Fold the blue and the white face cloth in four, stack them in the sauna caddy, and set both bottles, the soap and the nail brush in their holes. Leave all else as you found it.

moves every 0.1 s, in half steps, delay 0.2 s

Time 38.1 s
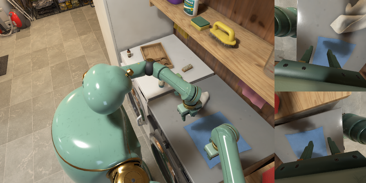C550 R565714321508600503407508464048e547665248 L544714373507600503593492536048e497669429

R500542500e511536498 L500542500e514520511
R500542500e511536498 L500540500e514516511
R498540500e511534498 L498538500e514514511
R498534500e513530499 L498532500e514508511
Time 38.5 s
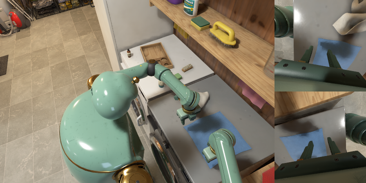C550 R564724321508600503407508464048e549673248 L544724373507600503593492536048e500673432

R498520500e511520498 L498520500e512498509
R498506500e506506499 L498506500500500498500e507488504
Le502488500
hold
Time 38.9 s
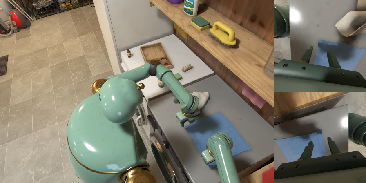C550 R564730321508600503407508464048e552679247 L544731373507600503593492536048e503674434

hold
hold
R501522496 L498522500
R499542494 L498542500
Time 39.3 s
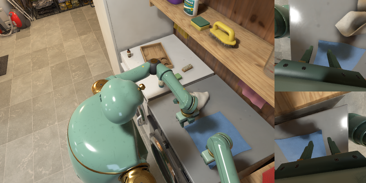C550 R564730321508600503407508464048e552679247 L544730373508600504593491536048e503673434

R502554492500500498500 L498556500498500502500
R502554492 L498556500
R499544494 L496546499
R498532498 L498532500
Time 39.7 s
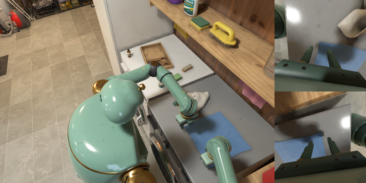C550 R565737320508600503407509464048e551683246 L544737373508600503593492536048e503678434

R500524500 L498522500
R500518500 L498518500
R498510500 L500510500
hold
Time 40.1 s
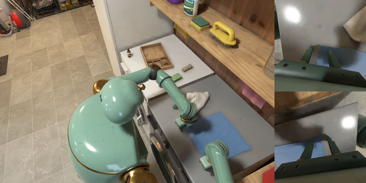C550 R565745319508600503407509464048e550687246 L544745373508600503593492536048e502683433

hold
R500506500
R500508500
R500510500
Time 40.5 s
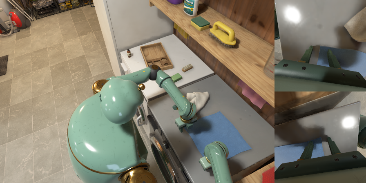C550 R565746319508600503407509464048e550688246 L544746373507600502593492536048e502683433

hold
hold
R504508501500500500488 L503508503500500498488
R509508504500500500476 L509508504500500498476
